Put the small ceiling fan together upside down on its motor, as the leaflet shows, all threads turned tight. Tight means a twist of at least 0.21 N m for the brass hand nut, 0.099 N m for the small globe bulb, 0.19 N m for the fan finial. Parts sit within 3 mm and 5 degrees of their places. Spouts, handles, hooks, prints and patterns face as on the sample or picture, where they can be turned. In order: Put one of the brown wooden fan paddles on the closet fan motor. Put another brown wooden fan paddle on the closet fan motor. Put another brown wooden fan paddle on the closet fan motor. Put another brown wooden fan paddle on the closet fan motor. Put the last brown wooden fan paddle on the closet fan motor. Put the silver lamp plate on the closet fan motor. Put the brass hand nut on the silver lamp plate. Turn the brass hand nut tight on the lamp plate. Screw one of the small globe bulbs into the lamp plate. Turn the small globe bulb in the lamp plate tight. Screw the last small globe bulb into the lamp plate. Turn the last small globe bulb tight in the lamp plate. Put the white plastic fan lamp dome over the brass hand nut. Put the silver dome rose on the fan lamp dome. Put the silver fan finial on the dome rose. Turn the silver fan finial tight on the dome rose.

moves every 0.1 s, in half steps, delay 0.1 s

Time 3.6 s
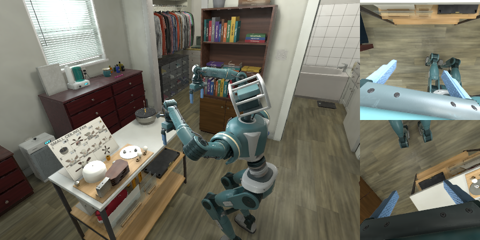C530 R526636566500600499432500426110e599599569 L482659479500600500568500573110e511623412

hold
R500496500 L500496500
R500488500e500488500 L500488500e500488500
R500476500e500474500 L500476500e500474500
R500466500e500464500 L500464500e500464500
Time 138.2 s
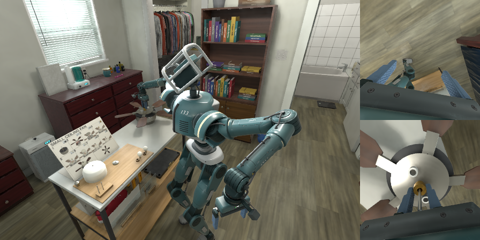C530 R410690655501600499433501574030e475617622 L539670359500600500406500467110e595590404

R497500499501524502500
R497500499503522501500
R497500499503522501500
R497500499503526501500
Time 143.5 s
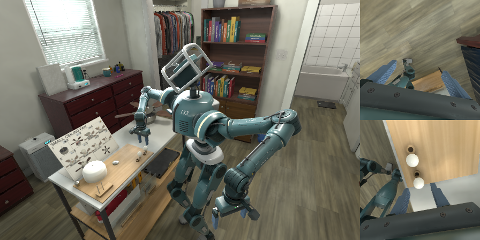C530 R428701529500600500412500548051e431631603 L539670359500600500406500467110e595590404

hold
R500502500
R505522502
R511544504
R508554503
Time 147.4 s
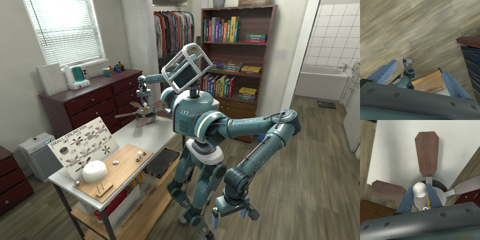C530 R420665624500600499402500483033e495607620 L539670359500600500406500467110e595590404

R490464604502478499500e471506505
R488470605502476499500
R487480604502476499500
R490506600502478499500
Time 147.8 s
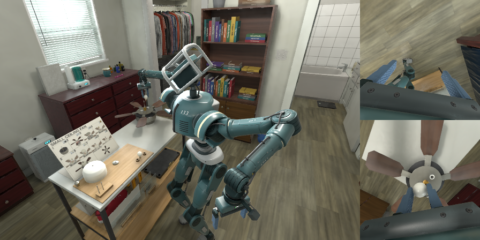C530 R417657647500600499406499466033e489608621 L539670359500600500406500467110e595590404

R491536588502482499500
R495572558502488499500
R496594524
R498584505503498501500
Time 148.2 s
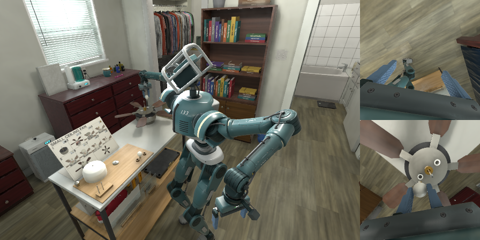C530 R416668663500600499410500456033e479611621 L539670359500600500406500467110e595590404

R499560498
R499532498e501514502
Re499512503
hold
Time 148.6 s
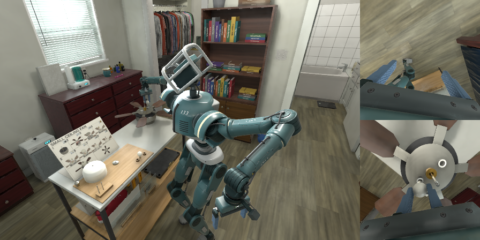C530 R416679663500600500411500455033e478616622 L539670359500600500406500467110e595590404

hold
hold
R499502498
R497506499
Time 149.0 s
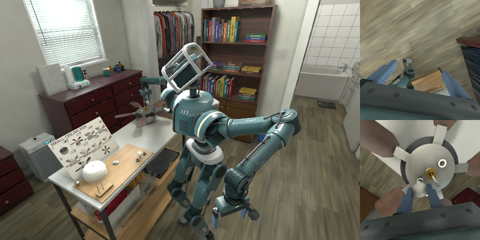C530 R416679663500600500411500455033e478616622 L539670359500600500406500467110e595590404

R498508501
R500510500
R502512499
R500512500
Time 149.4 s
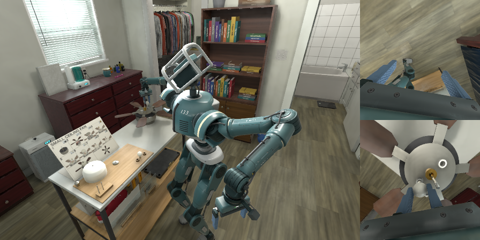C530 R415681663500600500411500455033e478617622 L539670359500600500406500467110e595590404

R500510500
R500510500
R500506500
R500502500
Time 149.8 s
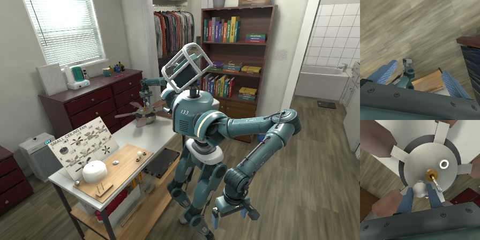C530 R416684663500600500410500455033e478617622 L539670359500600500406500467110e595590404

hold
hold
R499500498500520500500
R499500498500556500500
R499502498500582500500
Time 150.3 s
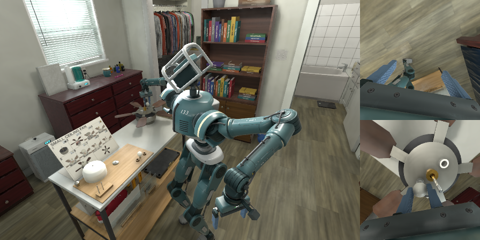C530 R416684663500600500408500461033e478617622 L539670359500600500406500467110e595590404

R499502498500590500500
R499504498501590502500
R497504499501590502500
R497502499500592500500
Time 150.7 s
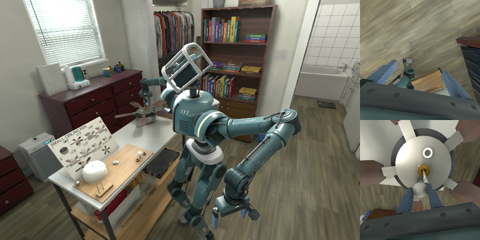C530 R416684663500600500403500525033e477615622 L539670359500600500406500467110e595590404

R497502499500592500500
R499502498501590502500
R499502498501592502500
R497502499501592502500
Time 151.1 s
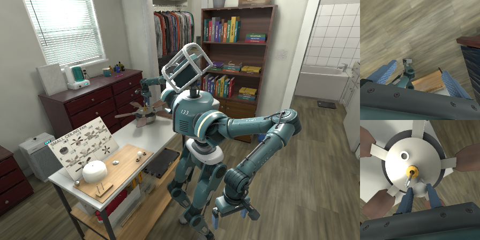C530 R416684663500600500442500582033e476613622 L539670359500600500406500467110e595590404

R497502499503592501500
R497502499503590501500
R497502499503590501500
R497502499501592502500
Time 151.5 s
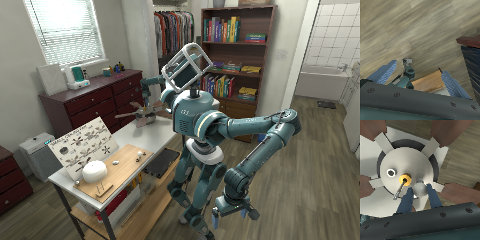C530 R416684663500600500508500600033e475610621 L539670359500600500406500467110e595590404

R497502499503592501500
R497502499503590501500
R497502499501590502500
R497500499501592502500
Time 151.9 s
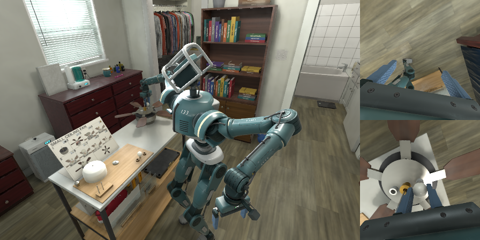C530 R416684663500600500570500572033e473607620 L539670359500600500406500467110e595590404

R497502499501592502500
R497502499501590502500
R497502499501590502500
R497502499501592502500
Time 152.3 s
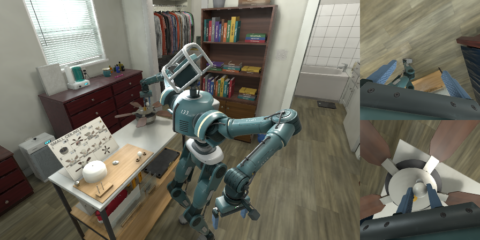C530 R416684663500600500599500510033e471604619 L539670359500600500406500467110e595590404

R497502499501592502500
R497504499501590502500
R497502499501590502500
R497502499501590502500
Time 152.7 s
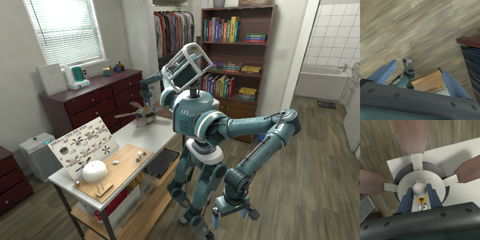C530 R416685663501600500582499443033e468601618 L539670359500600500406500467110e595590404

R497502499502592504500
R497502499502592504500
R496502500502590504500
R496502500501592502500
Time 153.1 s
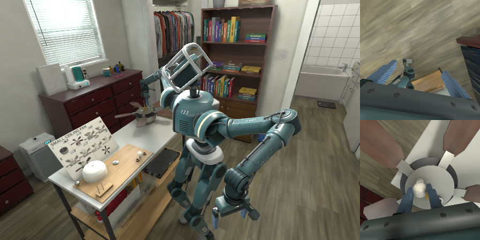C530 R416685663501600499527499404033e465598617 L539670359500600500406500467110e595590404

R496500500503576501500
R497500499503540501500
hold
hold
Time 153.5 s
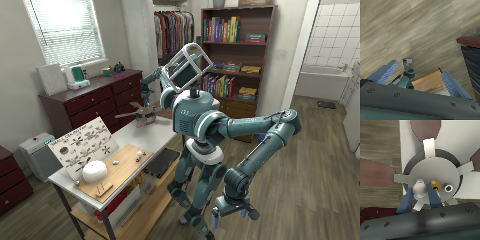C530 R416685663501600499475500403033e463596615 L539670359500600500406500467110e595590404

R500500500500500500500
hold
hold
hold
R500500500500500500500
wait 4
R497500499501452502507
R497500499500406500500
